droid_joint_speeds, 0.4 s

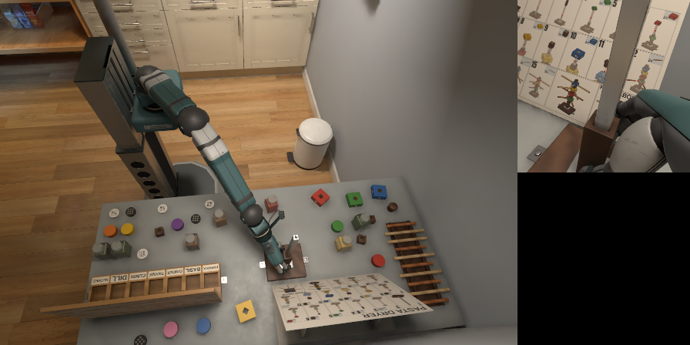R joints 58 72 55 4 41, 518 -661 71, 49 -4 -87, 1 -100 6, 42, tips 15 18 124, 22 75 125, 4 75 125. Torso joints 696. Base. Camera 358 -894 1115, 8 50 -86, 99 -11 3

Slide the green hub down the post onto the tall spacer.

[0.07, -0.32, 0.40, -0.06, -0.03, 0.57, 0.000, 0.000, 0.000, -0.002, -0.003, 0.003, 0.000, 0.000, 0.000, 0.000, 0.000, 0.000, 0.000]
